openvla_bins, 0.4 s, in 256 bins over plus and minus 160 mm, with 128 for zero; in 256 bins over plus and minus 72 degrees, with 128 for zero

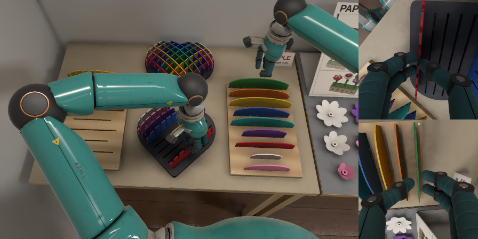R 256 -156 867, 0 42 91, 4 -91 41, 10, tips 0 -14 146, 12 13 147, -12 13 147. L 35 69 800, 4 57 82, -68 -59 44, 0, tips 0 8 144, 12 -6 146, -12 -6 146. Base. Camera 819, 1 -46 -89

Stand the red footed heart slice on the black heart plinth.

128 128 128 128 128 128 21 128 128 128 128 128 128 128 128 128 132 129 130 131 127 129 1 128 128 128 128 128 128 128 128 128 128 128 128
